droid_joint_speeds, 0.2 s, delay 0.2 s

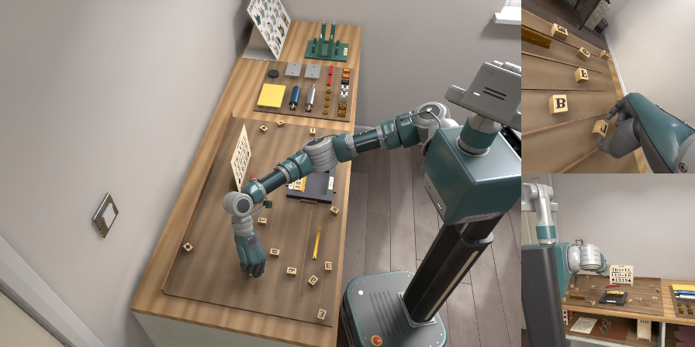R joints 64 13 -60 51 92 -77 -91, 635 32 903, 19 9 -98, -41 91 0, 23, tips 15 21 124, 15 73 125, 6 44 74, -10 40 66, -21 39 59. Torso joints 737. Base. Camera 669 630 2030, -8 -65 -75, -99 15 -2

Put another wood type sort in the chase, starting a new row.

[0.00, 0.00, 0.00, 0.00, 0.00, 0.00, 0.00, 0.90, 0.001, 0.015, 0.000, 0.001, -0.019, 0.000, 0.000, 0.000, 0.000, 0.000, 0.000, 0.000, 0.000, 0.000, 0.000, 0.000, 0.000, 0.000, 0.00]
